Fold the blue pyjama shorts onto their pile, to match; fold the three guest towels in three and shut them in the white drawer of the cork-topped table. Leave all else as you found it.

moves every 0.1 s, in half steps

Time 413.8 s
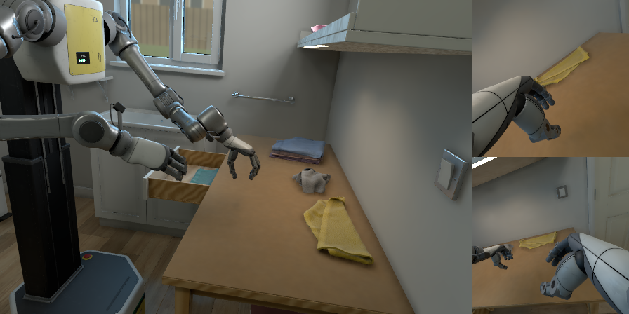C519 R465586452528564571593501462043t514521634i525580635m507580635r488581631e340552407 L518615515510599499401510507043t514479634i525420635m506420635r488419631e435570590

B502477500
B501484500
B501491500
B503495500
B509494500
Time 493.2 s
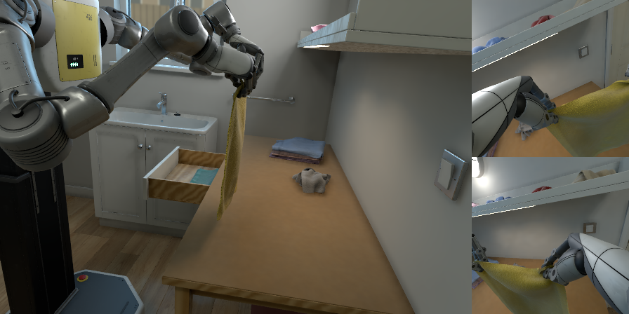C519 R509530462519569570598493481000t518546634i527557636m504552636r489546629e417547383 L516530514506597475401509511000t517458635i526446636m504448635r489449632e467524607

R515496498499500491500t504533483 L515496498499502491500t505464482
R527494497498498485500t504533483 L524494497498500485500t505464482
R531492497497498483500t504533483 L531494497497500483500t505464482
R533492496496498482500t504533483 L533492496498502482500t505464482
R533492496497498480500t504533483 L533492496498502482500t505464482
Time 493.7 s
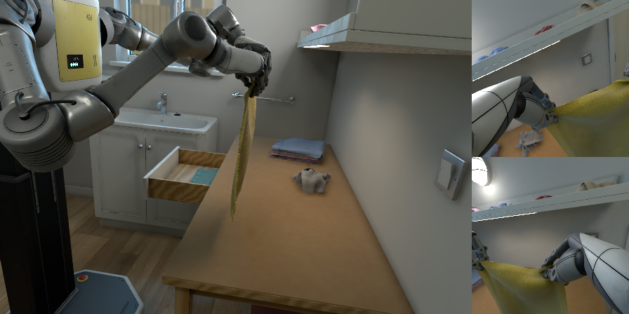C519 R517529461526568568596480483000t518546634i527557636m504552636r489546629e419549385 L524529513517595474403521513000t517458635i526446636m504448635r489449632e467526606

R533492496497498480500t504533483 L531492497497500480500t505464482
R532492494497498480500t504533483 L530492495497500480500t505464482
R532492494497498480500t504533483 L530494495496500482500t505464482e498508497
R533492496498500482500t504533483 L532494494496502482500t505464482
R533492496498500482500t504533483 L533494496497502480500t505464482
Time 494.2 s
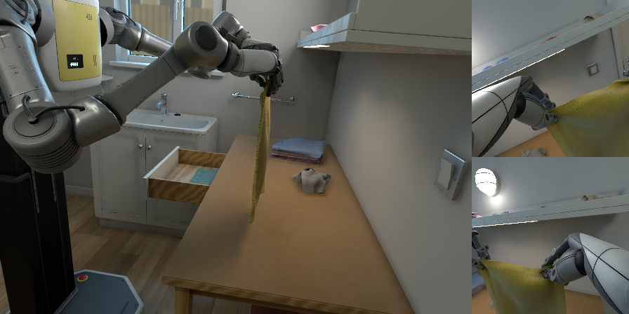C519 R526527459536565567592464485000t518546634i527558636m504552636r489546629e420551388 L534527511532590471408537513000t517458635i526446636m504448635r489449632e466528606

R533492496497498480500t504533483 L531494497498500482500t505464482
R533492496497498480500t504533483 L531494497497500483500t505464482
R530494495498498482500t504533483 L528494496497500483500t505464482
R521494496499500487500t504533483 L522494498498500485500t505464482
R513494499498500489500t504533483 L513496499498500489500t505464482
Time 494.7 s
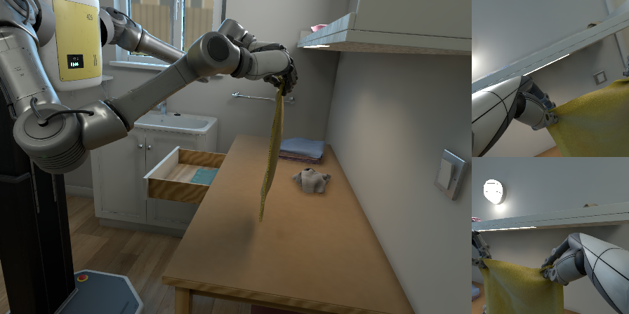C519 R535526458544561566587452487000t518546634i527558636m504552636r489546629e422552391 L542526510544585470414549512000t517458635i526446636m504448635r489449632e466531604

R504496500t504533483 Lt505464482
Rt504533483 Lt505464482
Rt504533483 Lt505464482
Rt504533483 Lt505464482
Rt504533483 Lt505464482
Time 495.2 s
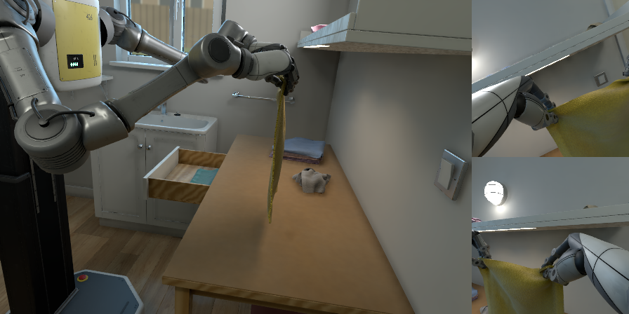C519 R535526458545560566586450488000t518546634i527558636m504552636r489546629e422552391 L542526510545584469414550512000t517458635i526446636m504448635r489449632e465532604

Rt504533483 L498498501t505464482
R497502502t504533483 L498502501t505464482
R497514502t504533483e503510498 L498512501t505464482e502512499
R498530501t504533483e503526498 L496530500t505464482e502530499
R497546499t504533483e502542499 L498546501t505464482e501546497
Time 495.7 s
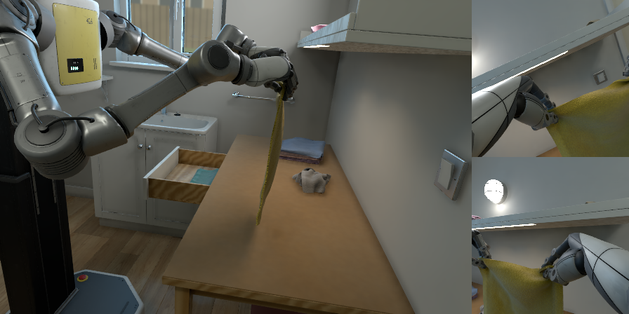C519 R535531458545560566586450488000t518546634i527558636m504552636r489546629e422555391 L542531510545584469414550512000t517458635i526446636m504448635r489449632e465535604

R497550499t504533483e501548502 L498552501t505464482e499550498
R498548501t504533483e501548502 L498548501t505464482e501548497
R498542501t504533483e504544502 L496540500t505464482e501546497
R497530502t504533483e507536500 L496528500t505464482e504538495
R496514500t504533483e507520500 Lt505464482e505520497
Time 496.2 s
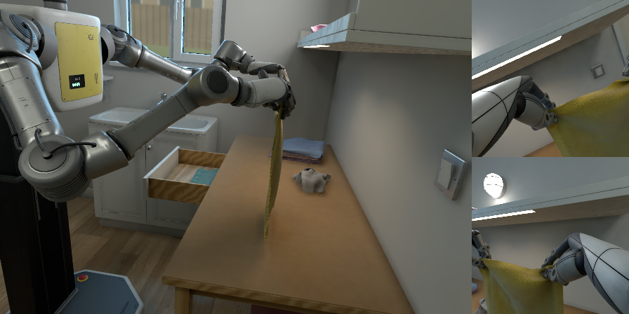C519 R535542458545560566586450488000t518546634i527558636m504552636r489546629e422567391 L542542510545584469414550512000t517458635i526446636m504448635r489449632e465547604

Rt504533483 L498500501t505464482
Rt504533483 Lt505464482
Rt504533483 Lt505464482
Rt504533483 Lt505464482
Rt504533483 Lt505464482
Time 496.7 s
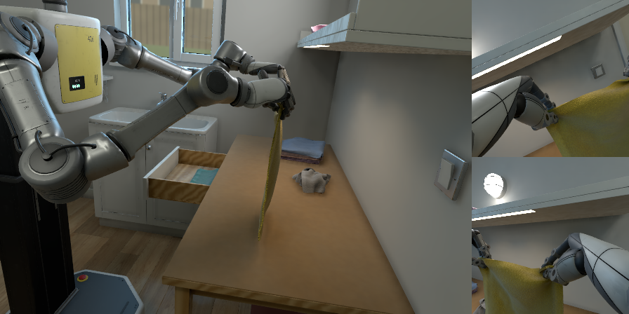C519 R535542458545560566586450488000t518546634i527558636m504552636r489546629e422567391 L542542510545584469414550512000t517458635i526446636m504448635r489449632e465547604

Rt504533483 Lt505464482
Rt504533483 Lt505464482
R496498500t504533483 L494500501t505464482
R488504503t504533483 L485506502t505464482
R477512505t504533483 L476514503t505464482
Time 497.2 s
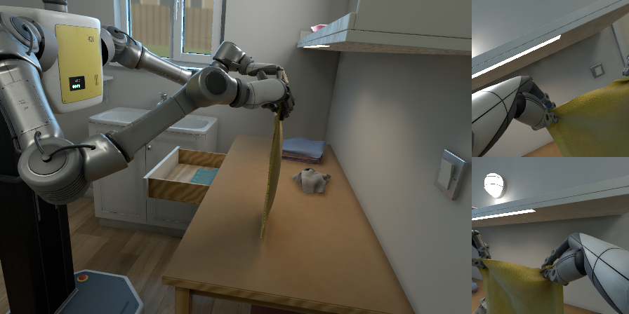C519 R534543458545560566586450488000t518546634i527558636m504552636r489546629e422568391 L541543510545584469414550512000t517458635i526446636m504448635r489449632e465548605

R462524507t504533483 L464522506t505464482
R452532506t504533483 L453530508t505464482
R446534508t504533483 L446534508t505464482
R447534510502498499500t504533483 L446534508t505464482
R447536510t504533483 L449536509t505464482
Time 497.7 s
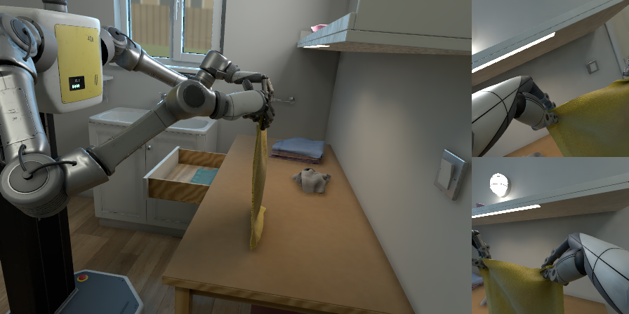C519 R522551460545560566586450488000t518546634i527558636m504552636r489546629e412576391 L529551512545584469414550512000t517458635i526446636m504448635r489449632e459555608

R449536509t504533483 L449538509t505464482e476524518
R449536509t504533483 L448538507501500502500t505464482e476524518
R449536509t504533483 L448536507t505464482
R449536509t504533483 L448536507t505464482
R448536507t504533483 L448536507t505464482
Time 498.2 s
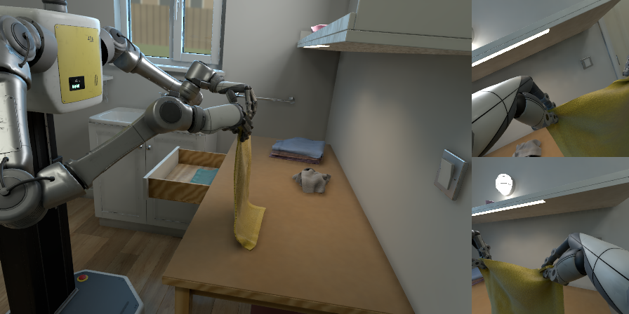C519 R510561462545560567586450488000t518546634i527558636m504552636r489546629e399585392 L516561514545584469414550512000t517458635i526446636m504448635r489449632e452563612

R449536509t504533483 L449538509t505464482
R449536509t504533483 L450538507t505464482
R450538507t504533483 L450538507t505464482e468526513
R450538507t504533483 L449536506t505464482
R449538509t504533483 L448536507t505464482
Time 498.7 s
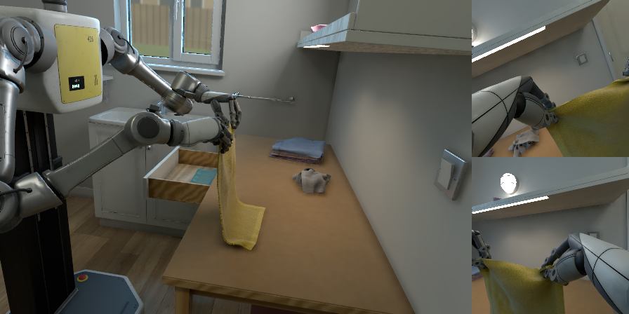C519 R497571464545560567585450488000t518546634i527558636m504552636r489546629e385592395 L504571516545584469414550512000t517458635i526446636m504448635r489449632e443571615

R449538509t504533483 L448538507t505464482
R448538507t504533483 L449538509t505464482
R450538507t504533483 L450540507t505464482e461524513
R450538507t504533483 L450538507t505464482
R450538507t504533483 L450538507t505464482
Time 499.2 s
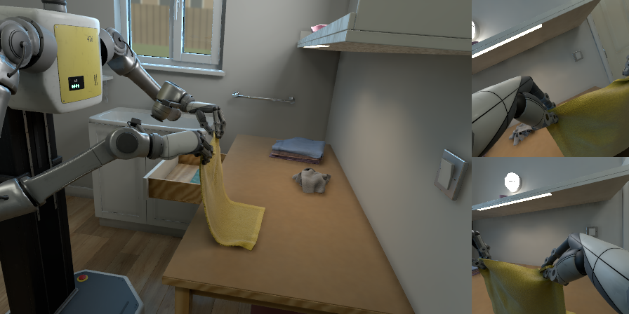C519 R484581465545560567586450488000t518546634i527558636m504552636r489546629e369597398 L491581518545584469414550512000t517458635i526446636m504448635r489449632e433578618

R448538507t504533483 L450538507t505464482
R448538507t504533483 L448538507t505464482
R449538506t504533483 L448536507t505464482e456518513
R450538507t504533483 L449536506t505464482
R450536507t504533483 L450538507t505464482
